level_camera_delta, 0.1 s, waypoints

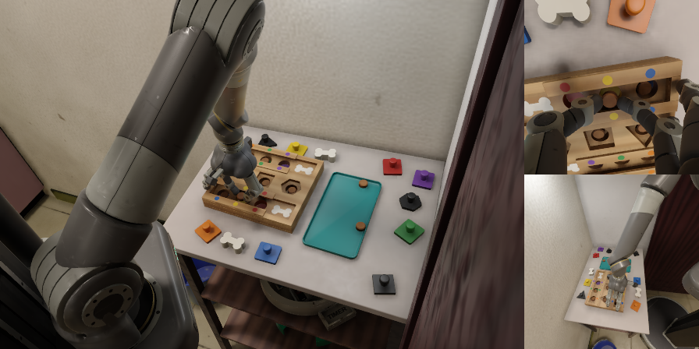R -165 856 753, -5 100 3, -80 -6 60, 19, tips 0 -24 176, 30 96 176, 0 18 178, -30 94 176. Base. Camera 914, -9 72 68, 99 12 0

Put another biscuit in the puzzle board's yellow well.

R500490500500500500508t500496500i500500500m500505500r500501500 B499500500
